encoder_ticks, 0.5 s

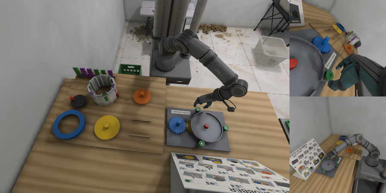R joints -12 40 39 78 -44 103 150, 435 189 919, 0 0 -100, -11 -99 0, 23, tips 12 15 104, 13 64 105, 6 36 62. Torso joints 479. Base. Camera 830 -87 1621, -53 -4 -85, -8 100 0
1909,2507,2492,2938,1547,3215,3758,23,12,15,104,13,64,105,6,36,62,479,0,0,2048

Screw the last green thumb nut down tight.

1910,2522,2482,2962,1537,3179,3765,23,12,15,104,13,64,105,6,36,62,479,0,0,2048
